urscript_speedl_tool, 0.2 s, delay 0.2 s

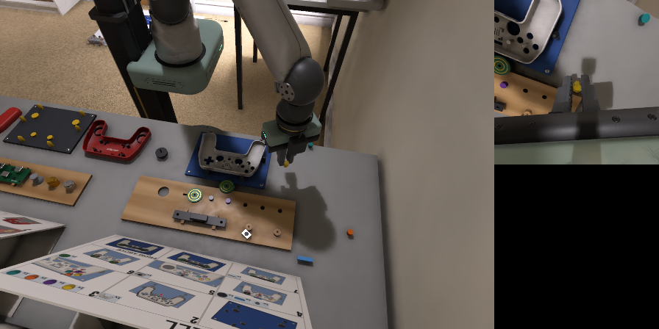R 87 528 368, 0 100 0, 95 0 31, 12. Base. Camera 615, 0 83 55, 100 0 0

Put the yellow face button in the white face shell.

speedl(in_tool([0.048, -0.049, -0.001, -0.01, -0.01, -0.69]), a=5)
rq_move(241)
set_base([0.000, 0.000, 0.00])
